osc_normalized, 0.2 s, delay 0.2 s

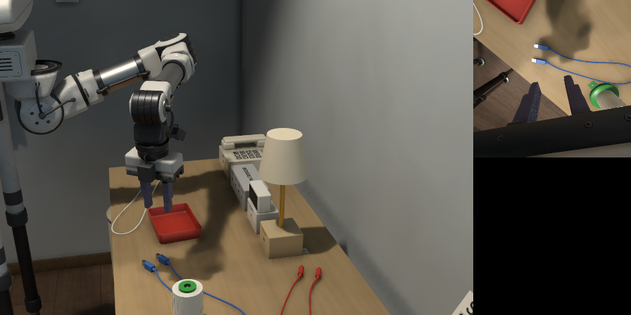R 493 -300 932, 3 8 -100, 84 -55 -1, 36. Base. Camera 418 -1404 1494, 20 90 -38, 98 -22 0

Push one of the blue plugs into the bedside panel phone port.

[0.011, 0.063, -0.187, 0.043, -0.008, 0.438, 0.34, 0.000, 0.000, 0.000]
